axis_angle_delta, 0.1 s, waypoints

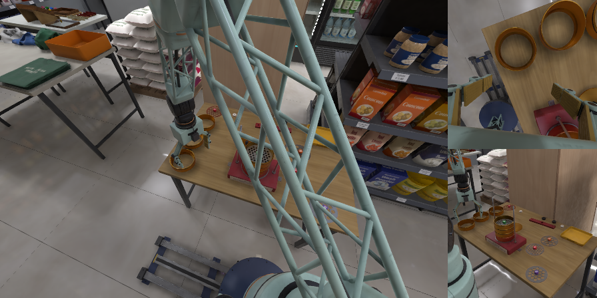R 492 558 126, 0 -2 -100, 90 -44 1, 163. Base. Camera 51 235 854, 58 21 -79, 34 -94 0

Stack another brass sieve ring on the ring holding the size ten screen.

position: 0.6 7.9 -4.6; rotation: 1.00 0.07 -0.04 1.4
base: 0.0 0.0 0.0
